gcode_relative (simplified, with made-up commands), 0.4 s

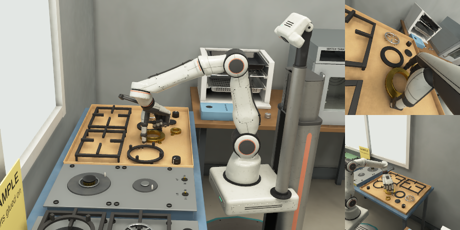R 440 -227 822, 0 0 -100, -64 -77 0, 82, tips 21 -3 176, 21 137 177, 9 62 105, -14 57 94, -30 55 84. Base. Camera 693 1607 1676, -17 -91 -38, -98 17 3

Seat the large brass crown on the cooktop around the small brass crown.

G91 G1 X0.0 Y0.0 Z0.0 A0.0 B0.0 C0.0 S63.9
M100 (thumb) 0.1 10.1 2.0
M100 (index) 0.7 -15.1 1.4
M100 (middle) 0.0 0.0 -4.1
M100 (ring) 0.1 0.7 -4.1
M100 (little) 0.7 1.0 -3.1
